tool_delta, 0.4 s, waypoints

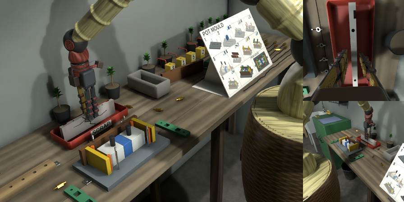R -281 627 1075, -1 100 0, -75 0 66, 32. Camera 693, -3 49 87, 100 7 0

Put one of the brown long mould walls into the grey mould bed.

R488499433500500501508
